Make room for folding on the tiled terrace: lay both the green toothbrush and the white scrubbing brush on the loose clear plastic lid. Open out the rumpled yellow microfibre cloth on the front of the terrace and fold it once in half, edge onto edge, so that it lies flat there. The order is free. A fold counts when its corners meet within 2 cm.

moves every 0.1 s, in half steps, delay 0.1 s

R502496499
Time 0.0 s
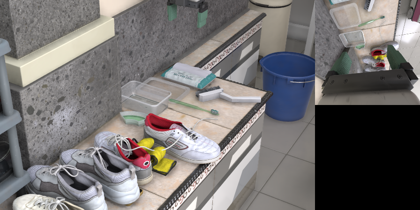C531 R526657634499600500584500446094e551610630

R504502499500502500500
R513508500500508500493
R525522503500516500500
R539538507500524500494
R550550511500530500500
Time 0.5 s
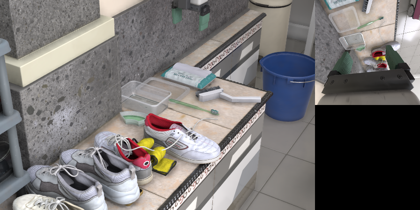C531 R531662635500600500578500437081e556614631

R556554512500534500494
R557554513500536500500
R557556513502538499494
R556556512502538499500
R557556511501536502493
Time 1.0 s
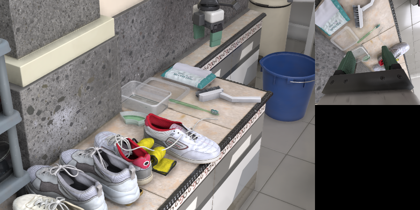C531 R546678638500600500553500415069e570628634

R557558511501536502500
R558562512500536500494
R560564514500536500500
R562568514500536500496
R561576512502534499500
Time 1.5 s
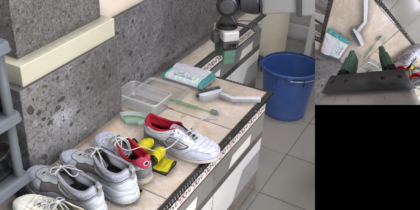C531 R562696642499600500521500402052e586644637

R560580514502530499500
R553574511500522500500
R543566509500514500500
R531550506500508500500
R518534503500504500497
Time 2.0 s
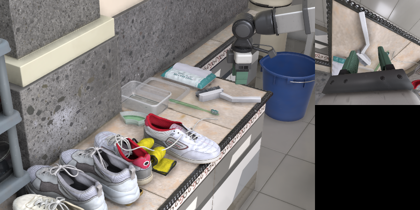C531 R575715645500600500503500400052e598660639

R508516501500500500497
hold
hold
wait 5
R500494497
hold
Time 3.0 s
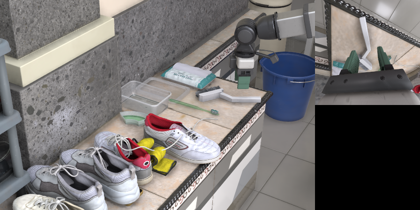C531 R576718645500600500503500400049e599662639

hold
R500500500
R500506500
R500516500500500500494
R500532500
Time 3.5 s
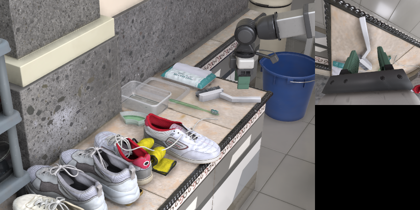C531 R576719645500600500503500400049e599664639

R499546498500502500489
R499552498
R500550500
R502538499
R502522499
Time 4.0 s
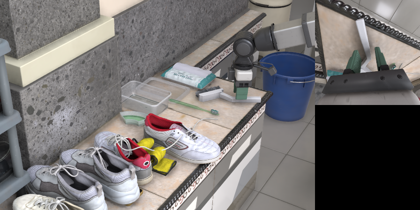C531 R575732645500600500502500400038e598675639

R499508498
R500504500502500499497
R502500499502500499462
hold
hold
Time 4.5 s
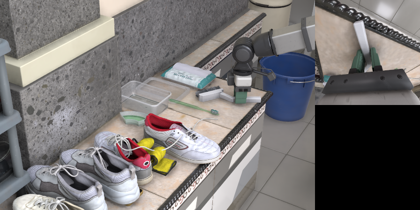C531 R575734645500600500502500400013e598677639

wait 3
R500488500
R499474498
R494454499
R484440503500502500500
R455446508498510501500
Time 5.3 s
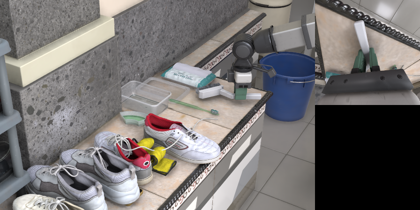C531 R574728645501600500502500400013e596670639

R424462514501516502500
R406480517501518502500
R401492518500518500500
R400498519500520500500
R400498519501520502500
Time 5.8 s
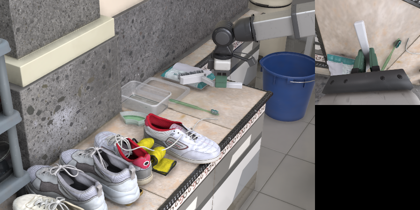C531 R553721649501600500487500401013e573666644

R401498518501520502500
R403500516501520502500
R417510515498516501500
R439520510498512501500
R465522505
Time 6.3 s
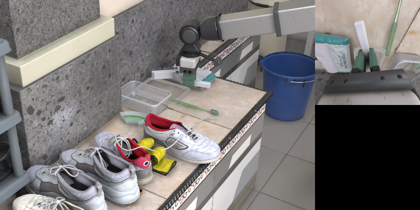C531 R528723654500600499470500405013e550669649

R487520500501502502500
R500510500
hold
hold
hold
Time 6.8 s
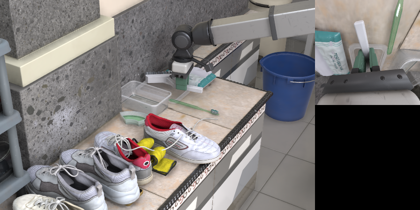C531 R525727655500600500468500405013e549672650

R498504501
R497514503
R495518504
R495516504
R497510503
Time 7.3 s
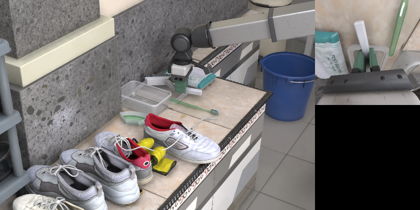C531 R524731656500600500468500405013e548676650

R500504500502500499513
R500500500
R500498500
hold
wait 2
R502486499
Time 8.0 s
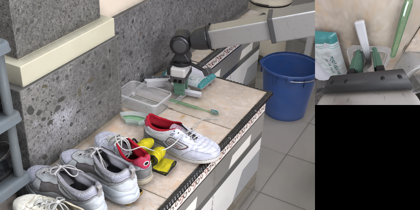C531 R524732656500600500468500405026e547677650

R502472499
R505450491
R511436478500504500506
R524452447500508500500
R537480419500512500503
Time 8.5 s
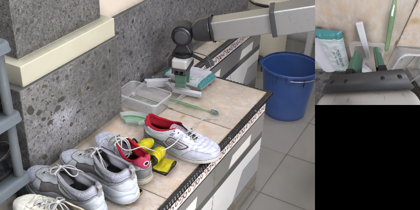C531 R527721651500600500466500406032e550667645

R541498413500514500500
R537502424500512503500
R527502447498508501500
R517500466500506500500
R506500485
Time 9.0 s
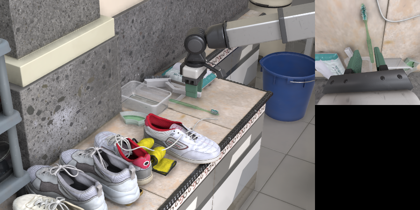C531 R535722634500600500457500410035e559667630

hold
hold
hold
R497502500
R496510501501500502500
R490524503502500506500
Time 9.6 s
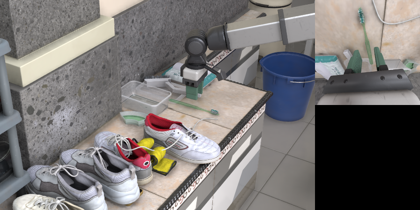C531 R534723633499600500457500410035e558669630

R487534503502500506497
R487542503502500506500
R490542503503500503495
R496530501501500502500
R497516500
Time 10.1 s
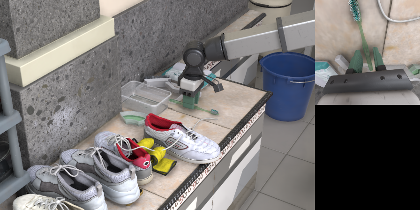C531 R531734634496600502456500410030e557678630

R502508499
R502504499
hold
R500496500500500500470
R500496500
hold
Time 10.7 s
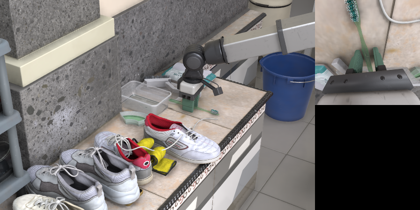C531 R531735634495600502456500410030e557679630

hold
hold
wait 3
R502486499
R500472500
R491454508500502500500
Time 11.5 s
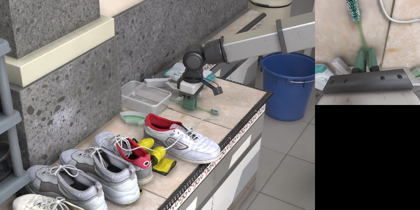C531 R531734634495600502456500410012e557677630

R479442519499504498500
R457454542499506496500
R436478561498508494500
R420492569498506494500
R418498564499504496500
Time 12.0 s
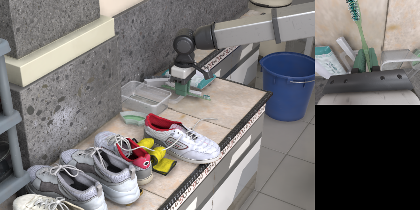C531 R520724645499600500452500412014e542670642

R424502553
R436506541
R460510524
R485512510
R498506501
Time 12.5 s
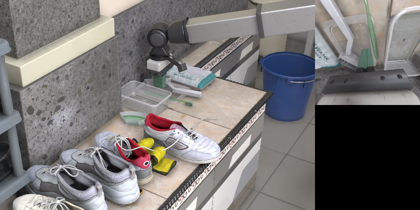C531 R504727656501600500451500413000e528673651

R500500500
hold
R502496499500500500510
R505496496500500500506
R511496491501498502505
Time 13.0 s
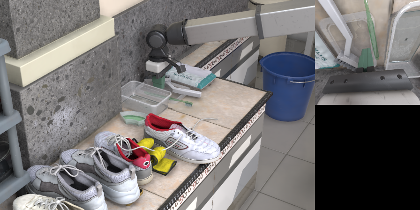C531 R505727656500600500451500413010e528673651

R525496480503498503500
R540496470502496506516
R554496459505494509500
R565496450506492511504
R562504453505492509500
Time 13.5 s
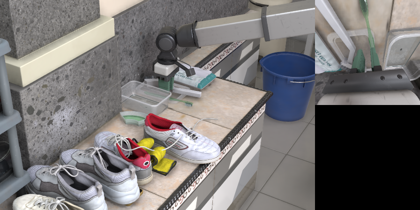C531 R514727649495600503454500411022e543673641

R546520465502494506500
R527528479501498504500
R510524490
R502514496
R500506500
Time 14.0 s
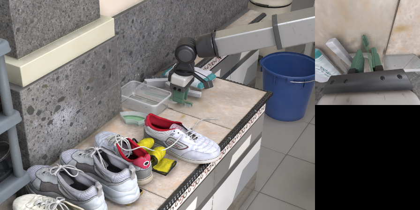C531 R523733642491599504457500410022e551678636

hold
R502500499500500500478
hold
hold
hold
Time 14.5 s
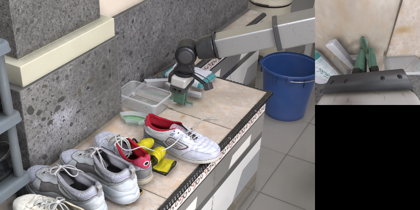C531 R523733643491599505457500410009e551678636

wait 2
R499490498
R496478501499500498500
R484472515499504496500
R474472528498510494500
R475482530498510494500
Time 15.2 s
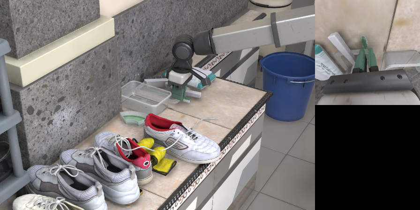C531 R520729646493600504454500411009e546674640

R485494523498508494500
R493498511
R497496503
hold
hold
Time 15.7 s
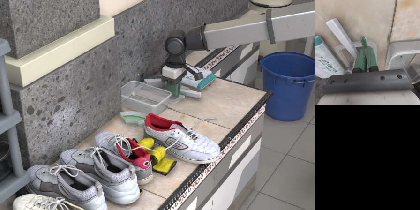C531 R517729649496600503451501413009e543674643

R497502503
R494508505
R491510505
R493510503
R497506503
R500502500498500501510
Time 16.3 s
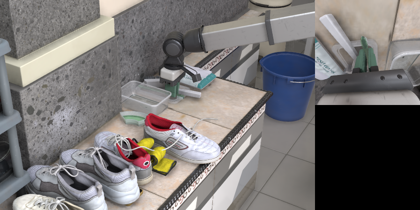C531 R516731650496600503451501413009e541677644

R502500499
hold
hold
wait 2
R500486500
R500470500
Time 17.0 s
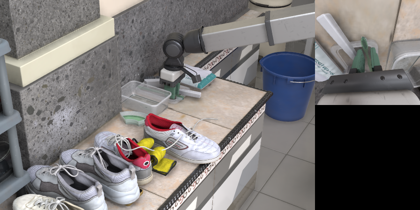C531 R516732650496600502451500413019e541676644

R500444497
R499424493501498502503
R501422469502486499500
R501434443500474497505
R499452429500466497500
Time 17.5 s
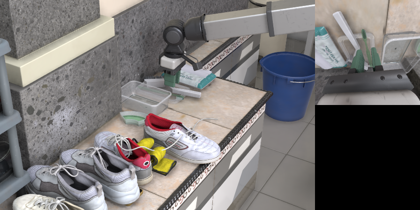C531 R516716646496600502457500409024e541661639

R500468423500462497500
R499476419500462497500
R501478418497462497504
R501480418497462497500
R499482416499460498500
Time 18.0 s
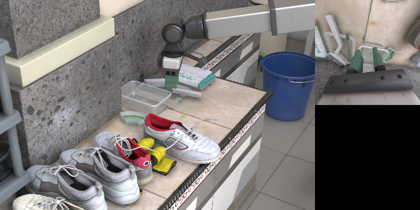C531 R515709625498600501491501400028e540656620

R499482416499460498500
R499484416500462497500
R500488413502462499500
R500492413500462500503
R500494413499462498500
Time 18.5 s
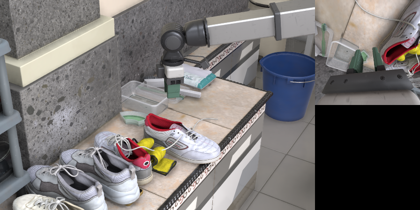C531 R515705602500600501527501404028e539653600

R500496413499460498500
R500498413500460500500
R500498413498462501500
R500498413498462501500
R500500413500462500500
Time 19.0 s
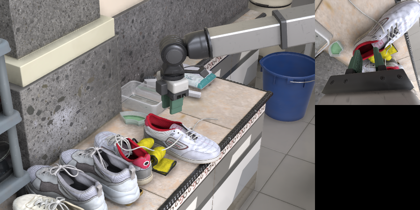C531 R514705579500600500560500420031e538653579

R498500412500462500500
R500502413499460498500
R501512418499460498500
R501528425500462500500
R499550447500470500500
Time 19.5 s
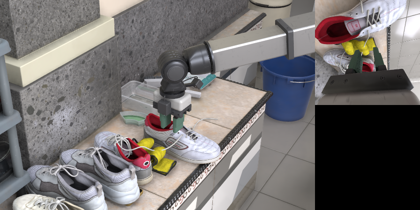C531 R514708556500600501585500447031e537657559

R499564470500478500500
R500556487500486500500
R502534496498492501500
R502514499
R500502500500500500500
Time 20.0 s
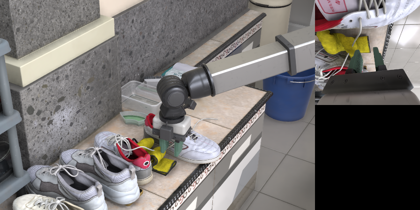C531 R513721550500600500592500461031e537668556

hold
hold
R502504499500502500500
R500512497500504500500
R497526497500506500500
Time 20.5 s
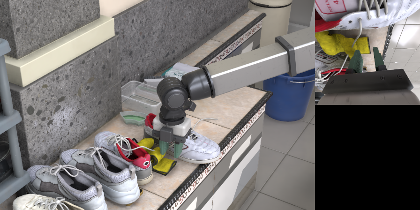C531 R513722550500600500592500460031e537669556

R497538497500508500500
R497544497500506500500
R499542498500504500500
R500530500
R500516500
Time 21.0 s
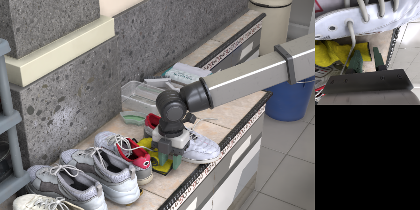C531 R513733550500600500590500456031e536679555

R502506499
hold
hold
R500502500500500500494
hold
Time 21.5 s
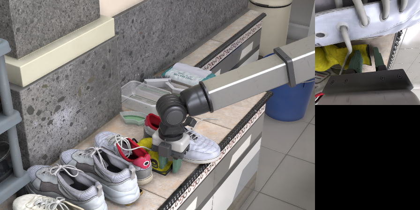C531 R513734550500600500590500456031e536679555

R502500499
R502500499499500498494
hold
R502500499500500500494
hold
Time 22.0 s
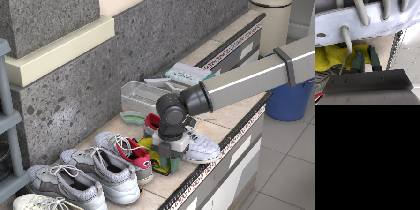C531 R513734550500600500590500456013e536679555

R502502499500500500496
hold
R500500500500500500497
hold
R502500499502500499497
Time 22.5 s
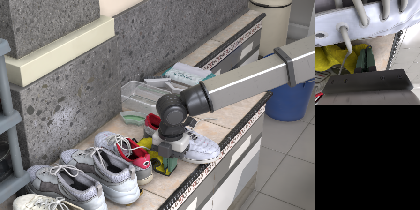C531 R513734550499600500590501455003e536679555

hold
hold
R500502500500500500504
hold
hold
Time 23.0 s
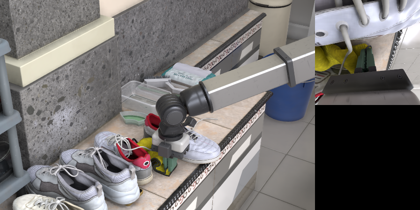C531 R513734550500600500589500455003e536679555

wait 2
R506490495
R512478493
R522456490
R529434485
R535412482
